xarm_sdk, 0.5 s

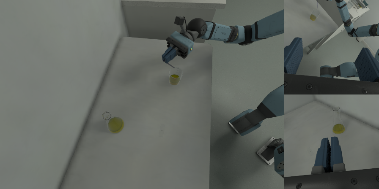R 560 -555 239, 97 16 -19, 17 -99 1, 3. L 615 11 345, -28 -94 -19, -88 18 44, 94. Camera 808 -252 690, -16 -43 -89, -84 53 -10
right.set_servo_cartesian([560.1, -555.1, 238.9, 175.5, -79.3, 14.2])
right.set_gripper_position(31)
left.set_servo_cartesian([615.3, 10.7, 345.3, 113.2, -61.6, -37.5])
left.set_gripper_position(850)

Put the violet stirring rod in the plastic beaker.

right.set_servo_cartesian([549.7, -545.1, 238.3, 177.5, -85.1, 11.3])
right.set_gripper_position(0)
left.set_servo_cartesian([615.5, 10.7, 345.1, 113.2, -61.6, -37.5])
